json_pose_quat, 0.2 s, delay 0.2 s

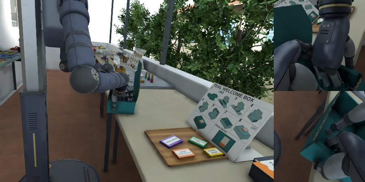R 297 -115 830, -5 -4 -100, 25 97 -5, 4, tips 17 45 122, 21 65 125, 4 65 124, -12 64 121, -28 63 109. L 340 -90 877, 0 -37 -93, -63 72 -29, 96, tips 15 13 123, 21 -106 124, 5 -108 124, -13 -107 121, -28 -104 102. Base. Camera 35 -1048 1234, 37 89 -28, 93 -35 11
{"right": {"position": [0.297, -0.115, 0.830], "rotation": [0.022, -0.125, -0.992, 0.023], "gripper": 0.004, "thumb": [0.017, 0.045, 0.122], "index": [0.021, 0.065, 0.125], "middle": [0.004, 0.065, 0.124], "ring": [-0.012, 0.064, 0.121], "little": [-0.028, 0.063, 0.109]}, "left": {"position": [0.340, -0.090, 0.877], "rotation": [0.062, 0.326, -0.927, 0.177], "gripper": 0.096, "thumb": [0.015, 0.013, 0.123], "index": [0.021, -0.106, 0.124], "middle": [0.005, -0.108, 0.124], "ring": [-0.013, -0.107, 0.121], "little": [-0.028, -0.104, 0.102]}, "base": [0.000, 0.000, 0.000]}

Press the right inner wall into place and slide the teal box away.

{"right": {"position": [0.298, -0.116, 0.831], "gripper": 0.000, "thumb": [0.016, 0.044, 0.122], "index": [0.021, 0.062, 0.124], "middle": [0.004, 0.062, 0.123], "ring": [-0.012, 0.065, 0.121]}, "left": {"position": [0.339, -0.090, 0.867], "rotation": [0.067, 0.326, -0.929, 0.164], "index": [0.021, -0.105, 0.124], "middle": [0.004, -0.105, 0.126], "ring": [-0.013, -0.106, 0.121], "little": [-0.028, -0.105, 0.102]}}
